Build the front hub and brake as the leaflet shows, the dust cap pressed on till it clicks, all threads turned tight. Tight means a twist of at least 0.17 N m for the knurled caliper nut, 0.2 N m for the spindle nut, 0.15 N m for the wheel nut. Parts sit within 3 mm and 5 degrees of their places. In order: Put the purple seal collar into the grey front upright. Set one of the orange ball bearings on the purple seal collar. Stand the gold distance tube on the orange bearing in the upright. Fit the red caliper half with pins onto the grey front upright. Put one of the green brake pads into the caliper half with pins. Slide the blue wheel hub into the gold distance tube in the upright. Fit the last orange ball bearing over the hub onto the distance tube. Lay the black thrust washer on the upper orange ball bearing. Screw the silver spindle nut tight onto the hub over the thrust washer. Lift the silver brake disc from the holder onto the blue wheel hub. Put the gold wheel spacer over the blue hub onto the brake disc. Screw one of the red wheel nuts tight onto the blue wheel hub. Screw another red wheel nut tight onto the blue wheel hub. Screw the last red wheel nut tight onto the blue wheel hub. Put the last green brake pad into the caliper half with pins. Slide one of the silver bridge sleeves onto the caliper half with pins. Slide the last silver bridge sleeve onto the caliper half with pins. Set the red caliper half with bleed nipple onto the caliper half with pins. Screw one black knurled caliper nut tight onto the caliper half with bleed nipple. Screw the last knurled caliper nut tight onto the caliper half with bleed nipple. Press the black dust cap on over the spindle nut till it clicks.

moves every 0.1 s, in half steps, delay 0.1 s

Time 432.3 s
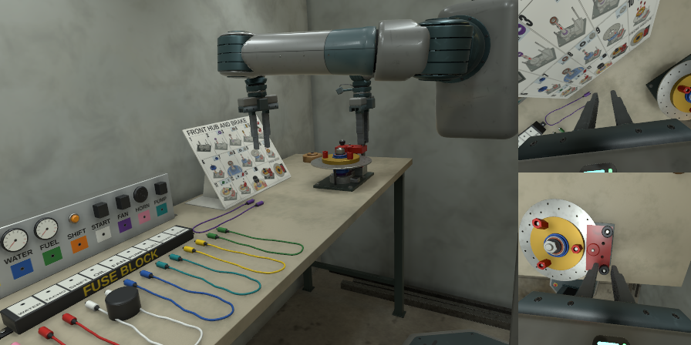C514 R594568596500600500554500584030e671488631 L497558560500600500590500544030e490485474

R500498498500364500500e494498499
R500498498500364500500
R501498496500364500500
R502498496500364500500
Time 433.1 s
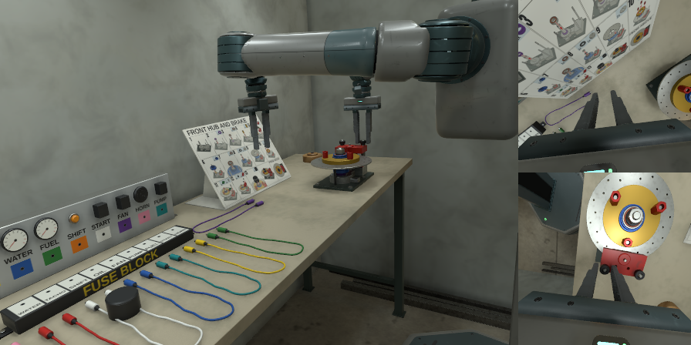C514 R594568596500600500411500545030e671487631 L497558559500600500590500544030e490485474

R500498498500364500500e494498499
R500498498500364500500
R500498498500364500500
R502498498500364500500
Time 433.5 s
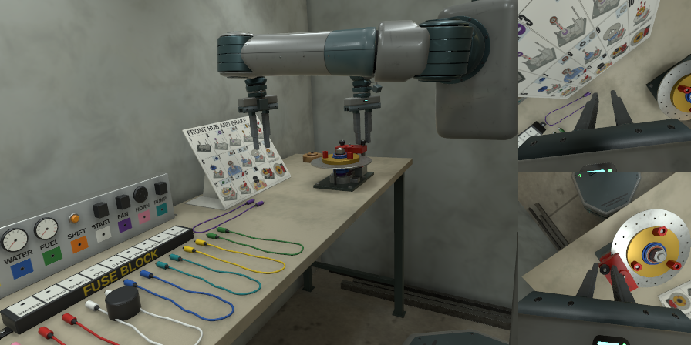C514 R594568596500600500403500474030e671487631 L497558560500600500590500544030e490485474

R502498498500372500500e496498499
R502498498500410500500
hold
hold
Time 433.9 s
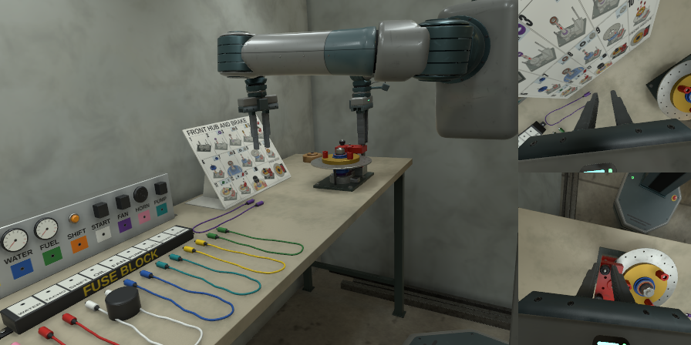C514 R594568596500600500451500413030e671487631 L497558560500600500590500544030e490485474

R500498498
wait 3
R501498496
R501498494
hold
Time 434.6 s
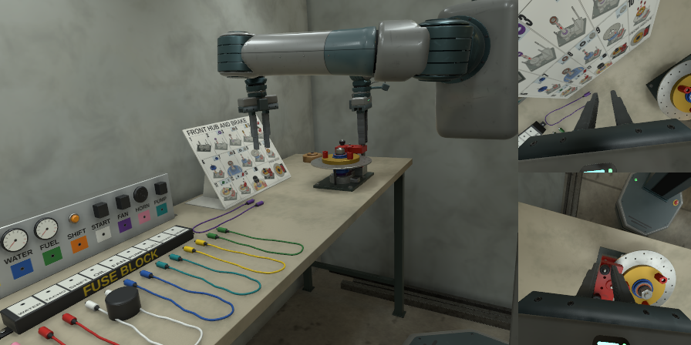C514 R594568596500600500452500412030e671487631 L497558559500600500590500544030e490485474

hold
R500498498
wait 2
R500498498500500500470
hold
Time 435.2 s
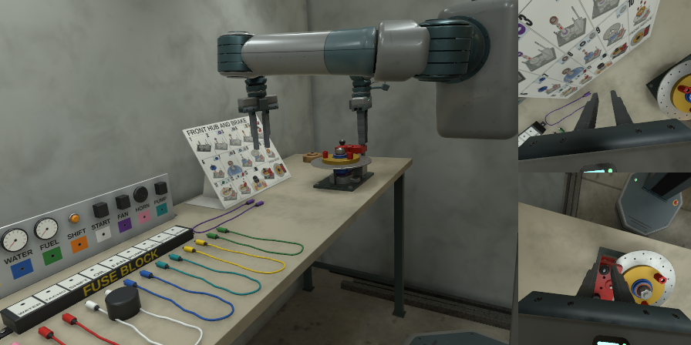C514 R594568596500600500452500412028e670487631 L497558559500600500590500544030e490485474

hold
hold
R501498496500524500500
R501498496500568500500
R501498496500608500500
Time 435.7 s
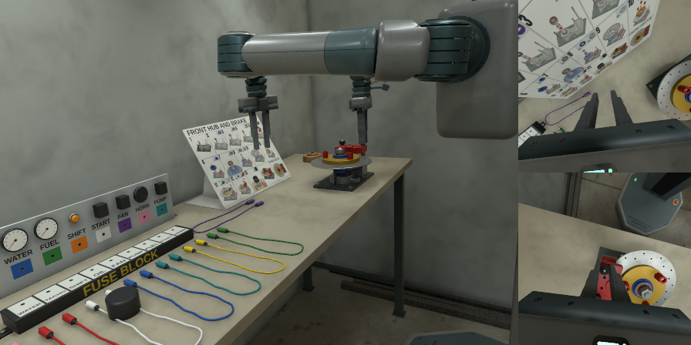C514 R594568596500600500452500412022e670487631 L497558560500600500590500544030e490485474

R501498496500628500500e494500499
R501498496500634500500
R501498496500636500500
R501498496500636500500
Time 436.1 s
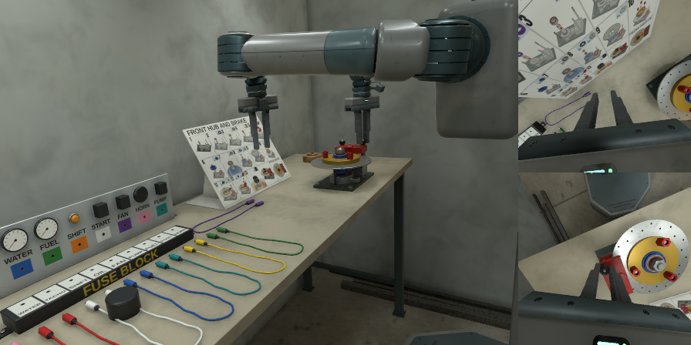C514 R594568596500600500405500467022e670487631 L497558560500600500590500544030e490485474

R501500496500636500500e494500499
R501500496500636500500
R501500496500636500500
R501500496500636500500
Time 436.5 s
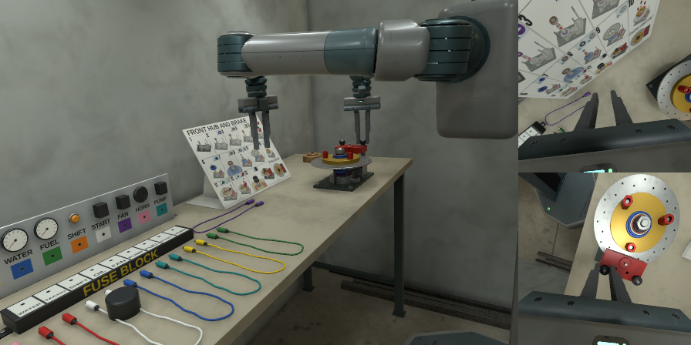C514 R594568596500600500412500548022e670488631 L497558560500600500590500544030e490485474

R502500496500636500500e494504499
R502500496500636500500
R502500496500636500500e496498499
R502500496500636500500
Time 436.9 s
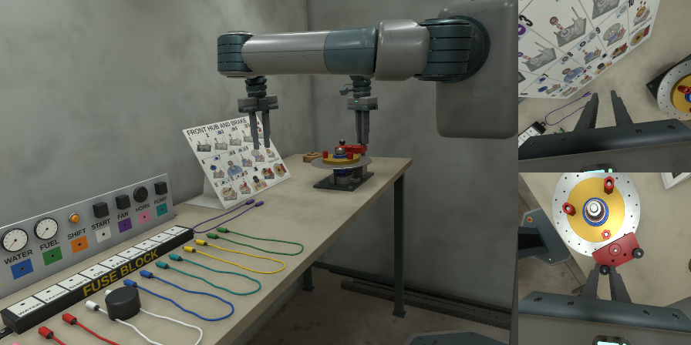C514 R594568596500600500477500597022e670488631 L497558560500600500590500544030e490485474

R502500496500636500500
R503500494500636500500e492504499
R503500494500636500500
R503500494500636500500e492502499
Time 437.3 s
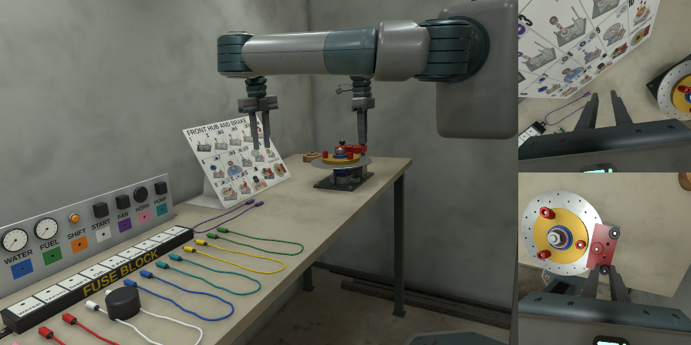C514 R594568596500600500557500582022e671488631 L497558560500600500590500544030e490485474

R501500494500636500500
R501500494498634500500e496498499
R501500494498634500500
R501500494500636500500
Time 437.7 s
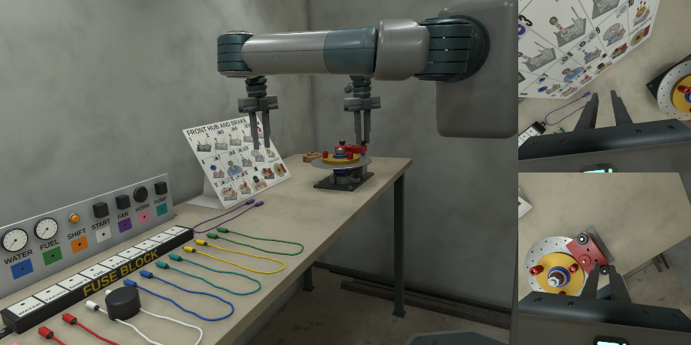C514 R594569596500600500599500513022e670488631 L497558560500600500590500544030e490485474

R501500494500636500500
R501500494500612500500
R501500494498566500500e496500499
hold
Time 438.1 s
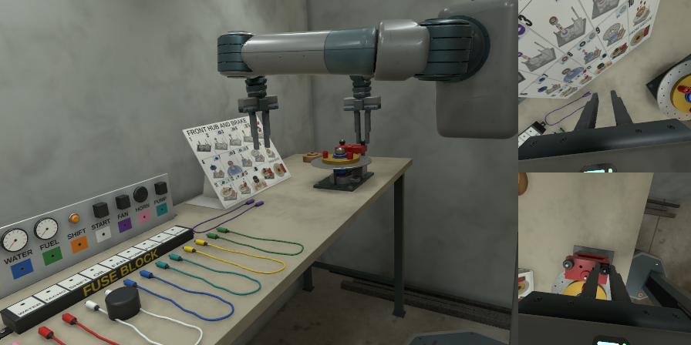C514 R594569596500600500578500438022e670489631 L497558560500600500590500544030e490485474

hold
hold
R501500494500500500510
R501500494500500500508
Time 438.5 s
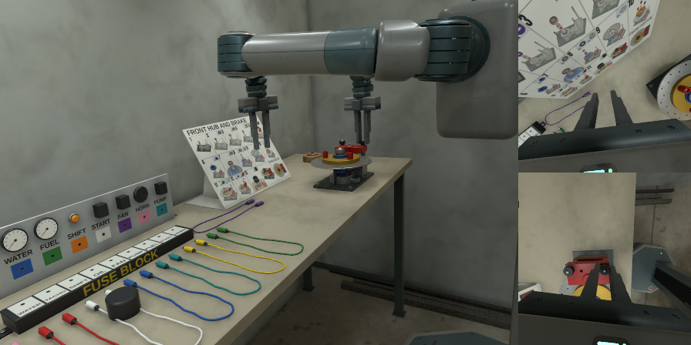C514 R594569596500600500570500429022e670488631 L497558560500600500590500544030e490485474

R500498498500492500500
R500498498498452500500
R500498500498408500500
R500498498500378500500e500502502
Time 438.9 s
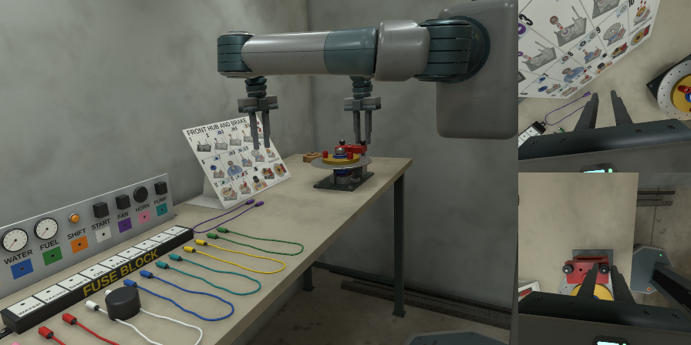C514 R594569596500600500576500435030e670488631 L497558559500600500590500544030e490485474

R500498498500368502500
R501498496500366502500
R502500498500364500500e496500499
R502498498500364500500
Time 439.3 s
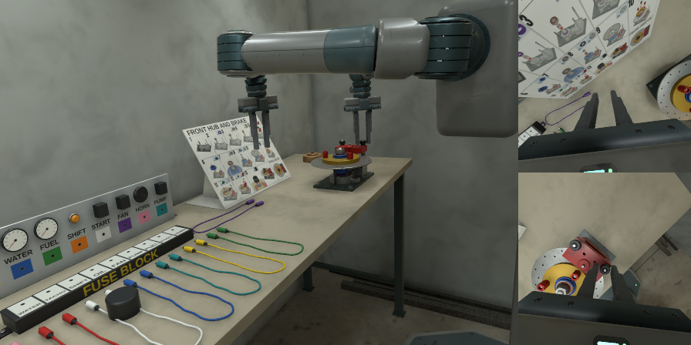C514 R594569596500600499600500507030e670489631 L497558559500600500590500544030e490485474

R500498498500364500500
R500496498500364502500e498500500
R500498498500364502500
R502498498500364500500
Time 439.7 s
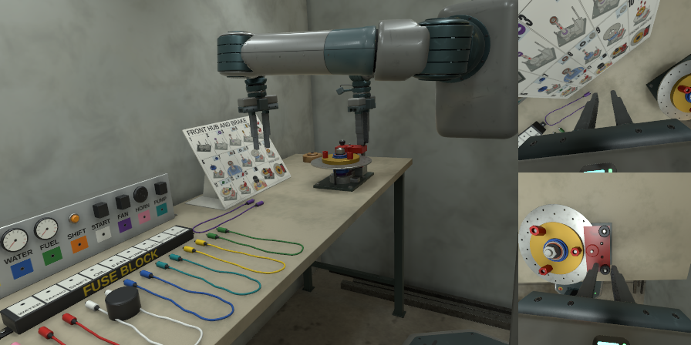C514 R594569596500600500562500579030e670488631 L497558560500600500590500544030e490485474

R502500498500364500500e496498499
R500498498500364500500
R500498498500364500500
R500496498500364500500
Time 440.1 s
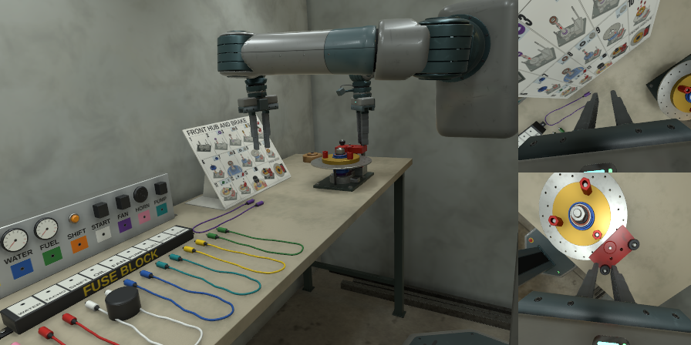C514 R594569596500600500483500599030e670488631 L497558559500600500590500544030e490485474

R500498498500364500500e500500502
R500498498500366502500
R500498498500366500500
R502498498500364500500e498498500
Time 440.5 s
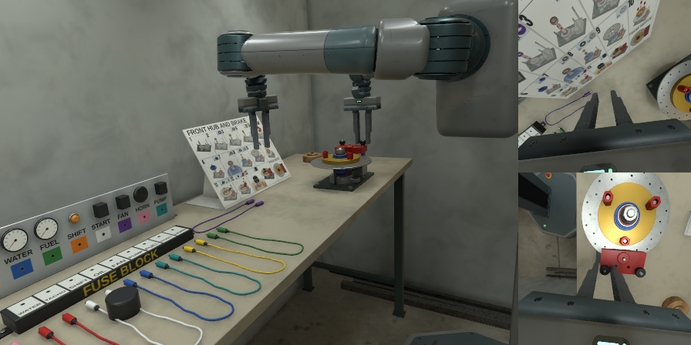C514 R594569596500600500416500554030e670488631 L497558560500600500590500544030e490485474

R502498498500364500500
R500498498500364500500
R500498498500364500500
R500498498500364500500e494498499
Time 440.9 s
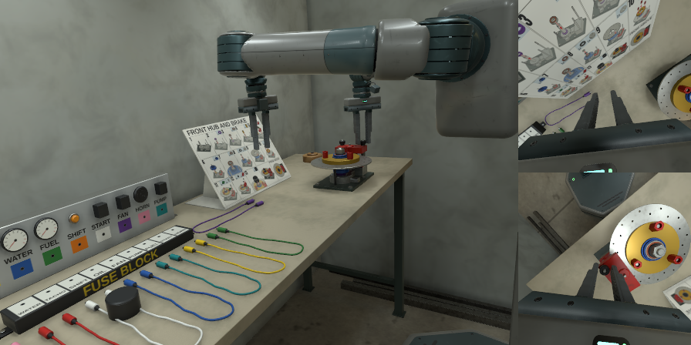C514 R594569596500600500404500474030e670488631 L497558559500600500590500544030e490485474

R500498498500372500500
R500498498500412500500
R502498498500456500500
R502498498500486500500
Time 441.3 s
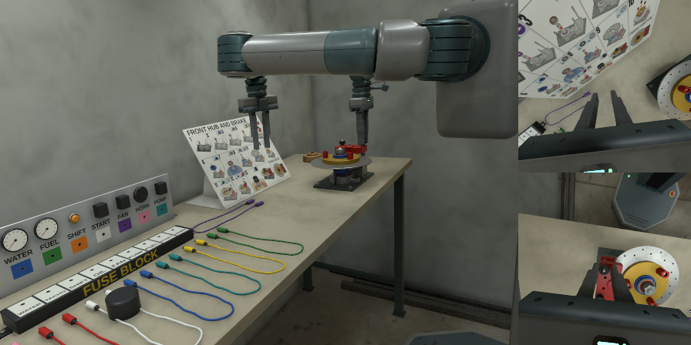C514 R594569596500600500448500415030e670488631 L497558559500600500590500544030e490485474

hold
hold
R500498498500500500470
hold
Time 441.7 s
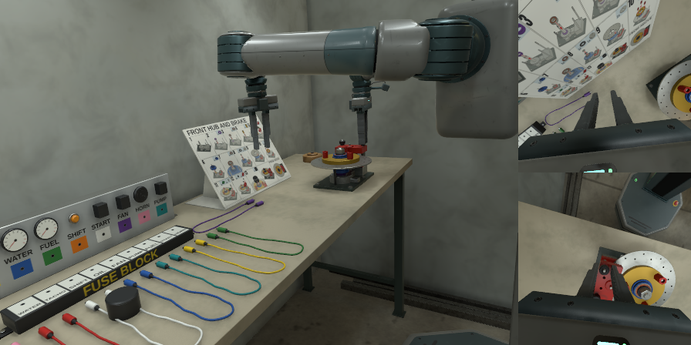C514 R594569596500600499453500412030e670488631 L497558559500600500590500544030e490485474

hold
R501498496
R501498496500508500500
R501498496500548500500
R501498496500592500500e496498499
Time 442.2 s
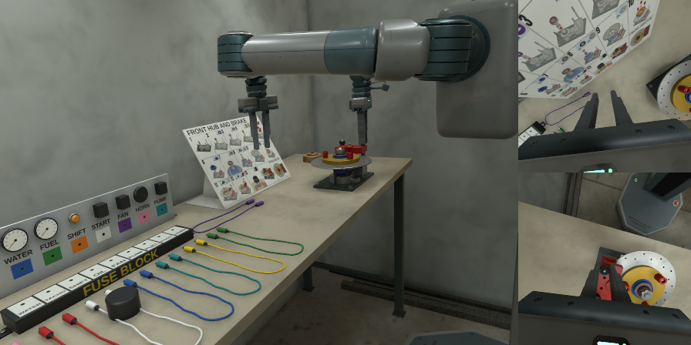C514 R594569596500600500452500412022e670488631 L497558560500600500590500544030e490485474

R501498496500622500500
R501498496500632500500
R501498496500634500500
R501498496500636498500e496500501
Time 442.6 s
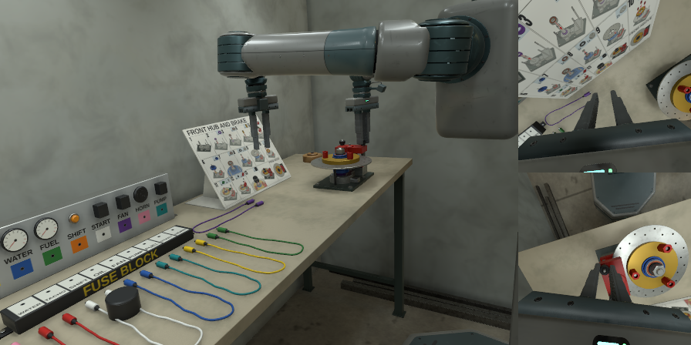C514 R594569596500600500409500458022e671488631 L497558560500600500590500544030e490485474

R501498496500636498500
R501498496500636498500
R501498496500636500500e496502499
R501498496500636500500
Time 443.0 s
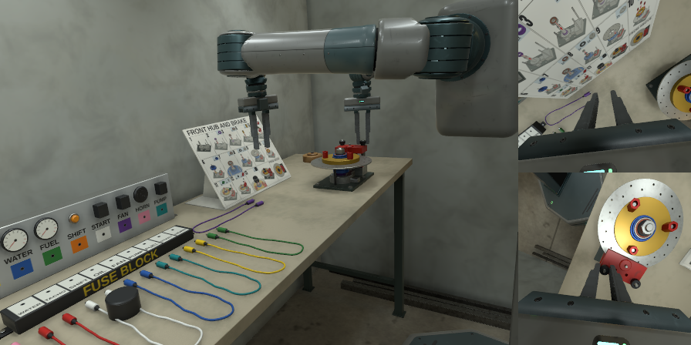C514 R594569596500600500408500539022e670488631 L497558560500600500590500544030e490485474

R501498496500636500500
R502498496500636500500e496500499
R502498496500636500500
R502498496500636500500
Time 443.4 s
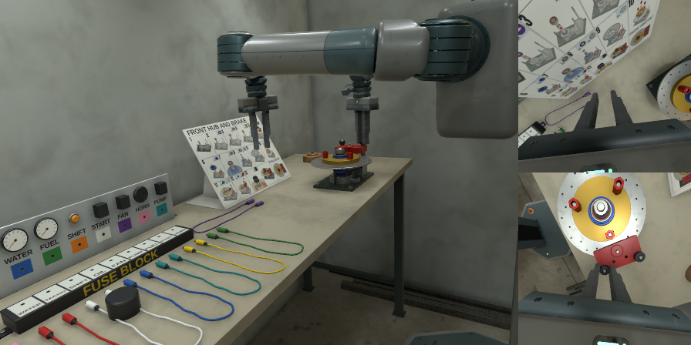C514 R594569596500600500467500594022e670488631 L497558560500600500590500544030e490485474

R502498496500636500500e496500499
R502498496500636500500
R501498494500636500500
R501498494500636500500
